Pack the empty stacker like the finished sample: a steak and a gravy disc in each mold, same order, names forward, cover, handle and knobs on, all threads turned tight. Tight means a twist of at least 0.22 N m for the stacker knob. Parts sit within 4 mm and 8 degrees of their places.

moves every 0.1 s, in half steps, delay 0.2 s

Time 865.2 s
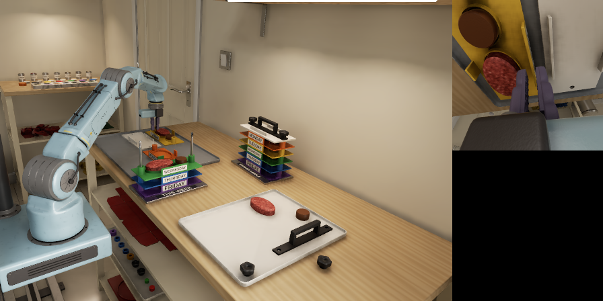C521 R430621631500600500419500441011e410556553

R496536498500502500500
R496540500
R498534498
R500518498
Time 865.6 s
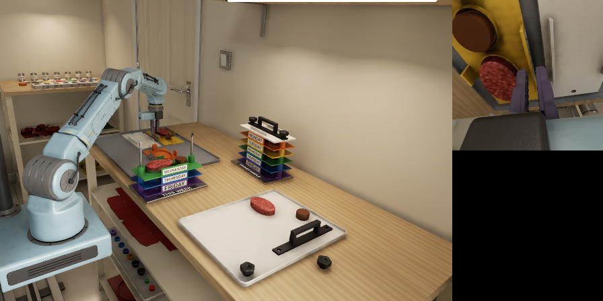C521 R430625630500600500419500442011e410557554

hold
hold
R500500500500500500489
hold
hold
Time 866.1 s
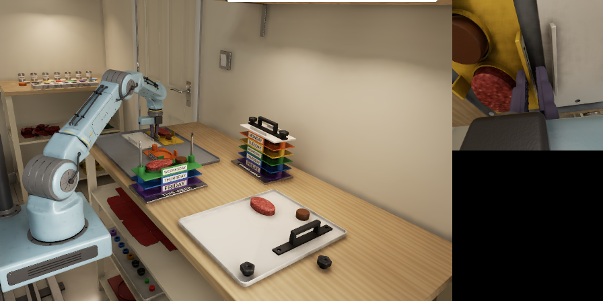C521 R429629630500600500419500442011e410558554

hold
hold
hold
hold
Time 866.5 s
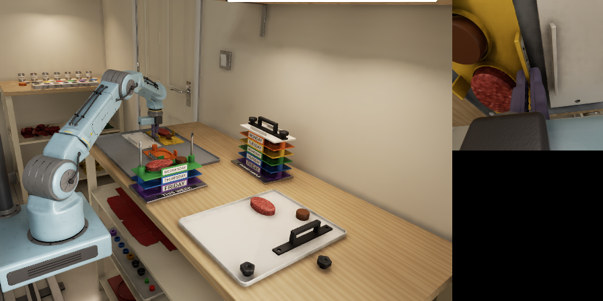C521 R429629630500600500419500442003e410557554

hold
R500480500
R500460500
R500452500
R500456502
R500474502
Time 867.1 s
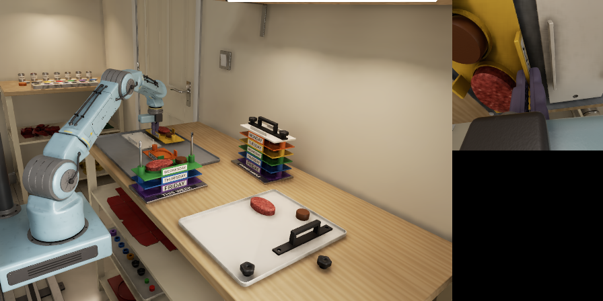C521 R429625630500600499419499442003e410556554

hold
hold
R509484467502488500500
R517468434502476500500
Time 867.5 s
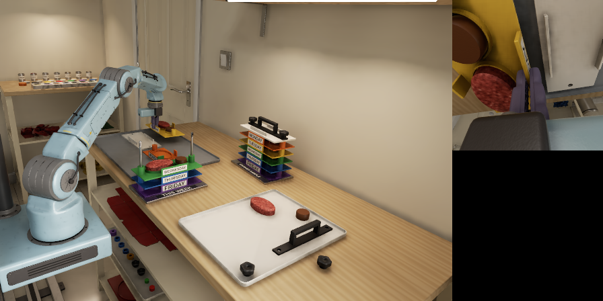C521 R429620630500600499419499442003e409555553

R526456415502470500500e521418428
R527460413500468500500e520426424
R529458407500466498500e514430420
R527454405500466498500
